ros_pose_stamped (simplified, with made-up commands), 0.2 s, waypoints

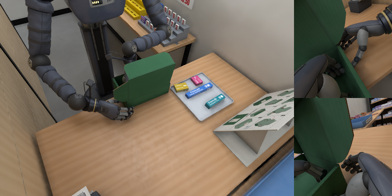R 510 -102 35, -13 83 -53, 97 23 12, 67, tips 12 4 124, 21 86 125, 4 86 125, -12 86 122, -28 88 109. L 442 -64 28, -3 -25 -97, -99 16 -1, 51, tips 15 -13 125, 18 -78 125, 3 -80 126, -13 -81 122, -27 -83 109. Base. Camera 963 -307 734, -50 36 -79, 54 84 4
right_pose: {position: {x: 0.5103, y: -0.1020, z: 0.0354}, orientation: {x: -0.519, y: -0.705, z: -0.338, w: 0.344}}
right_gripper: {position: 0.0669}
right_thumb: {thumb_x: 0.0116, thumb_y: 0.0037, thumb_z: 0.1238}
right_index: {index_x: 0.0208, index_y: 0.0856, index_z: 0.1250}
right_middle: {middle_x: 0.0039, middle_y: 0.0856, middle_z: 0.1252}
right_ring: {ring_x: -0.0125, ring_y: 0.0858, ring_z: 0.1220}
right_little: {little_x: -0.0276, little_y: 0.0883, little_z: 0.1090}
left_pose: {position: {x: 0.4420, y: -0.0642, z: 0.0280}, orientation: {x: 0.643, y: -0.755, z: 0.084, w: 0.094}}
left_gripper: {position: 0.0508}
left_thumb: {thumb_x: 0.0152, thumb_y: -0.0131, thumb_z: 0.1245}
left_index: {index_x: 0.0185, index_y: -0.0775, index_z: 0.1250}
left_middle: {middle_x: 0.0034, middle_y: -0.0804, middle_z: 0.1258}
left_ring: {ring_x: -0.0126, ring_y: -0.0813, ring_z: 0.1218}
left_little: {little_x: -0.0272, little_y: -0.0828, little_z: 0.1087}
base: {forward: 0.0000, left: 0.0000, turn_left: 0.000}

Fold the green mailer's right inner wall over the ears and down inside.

right_pose: {position: {x: 0.5094, y: -0.0908, z: 0.0329}, orientation: {x: -0.521, y: -0.702, z: -0.339, w: 0.348}}
right_gripper: {position: 0.0519}
right_thumb: {thumb_x: 0.0181, thumb_y: 0.0122, thumb_z: 0.1248}
right_index: {index_x: 0.0208, index_y: 0.0858, index_z: 0.1250}
right_middle: {middle_x: 0.0040, middle_y: 0.0853, middle_z: 0.1253}
right_ring: {ring_x: -0.0124, ring_y: 0.0854, ring_z: 0.1220}
right_little: {little_x: -0.0274, little_y: 0.0875, little_z: 0.1090}
left_pose: {position: {x: 0.4389, y: -0.0794, z: 0.0270}, orientation: {x: 0.638, y: -0.760, z: 0.083, w: 0.096}}
left_gripper: {position: 0.0527}
left_thumb: {thumb_x: 0.0153, thumb_y: -0.0130, thumb_z: 0.1245}
left_index: {index_x: 0.0215, index_y: -0.0817, index_z: 0.1250}
left_middle: {middle_x: 0.0034, middle_y: -0.0803, middle_z: 0.1258}
left_ring: {ring_x: -0.0126, ring_y: -0.0814, ring_z: 0.1218}
left_little: {little_x: -0.0273, little_y: -0.0829, little_z: 0.1087}
